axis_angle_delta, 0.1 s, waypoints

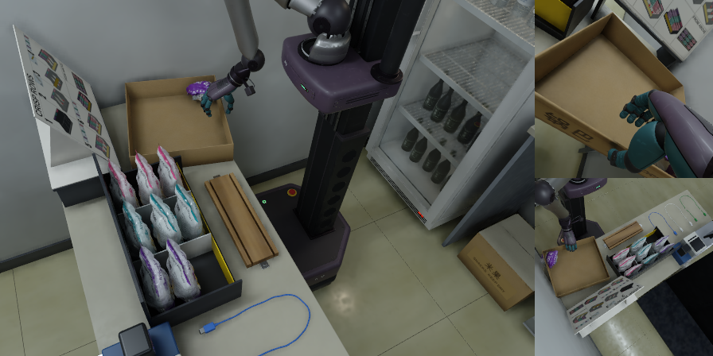R 303 -199 905, -2 -7 -100, 98 -20 0, 51, tips 15 14 124, 21 80 125, 4 80 125, -13 81 122, -27 81 109. Base. Camera 683 838 1896, -32 -55 -77, -90 42 8

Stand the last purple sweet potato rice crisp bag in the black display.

position: 0.0 0.0 4.9; rotation: 0.05 -0.71 -0.70 0.2; gripper: 6.9; thumb: 0.0 -1.3 0.0; index: 0.0 1.3 0.0; middle: 0.0 1.3 0.0; ring: 0.0 1.3 0.0; little: 0.0 1.2 -0.2
base: 0.0 0.0 0.0
